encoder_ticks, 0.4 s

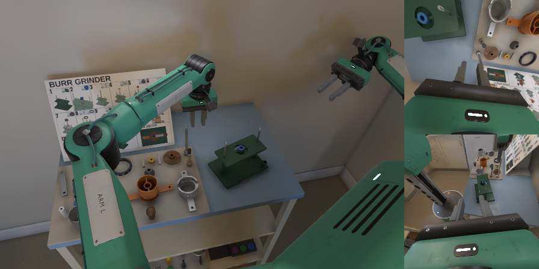R joints 92 47 -83 53 -31 107 -92, 665 -346 303, -31 82 -47, 93 36 1, 36. L joints 95 16 -90 68 93 -93 54, 712 65 190, 1 0 -100, -5 100 0, 25. Torso joints 587. Base. Camera 26 197 841, 69 -15 -71, -18 -98 3
3097,2585,1099,2646,1690,3264,1003,36,3127,2232,1026,2817,3105,994,2666,25,587,0,0,2048

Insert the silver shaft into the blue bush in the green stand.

3097,2585,1099,2646,1690,3264,1003,36,3131,2257,1017,2788,3108,996,2617,25,587,0,0,2048
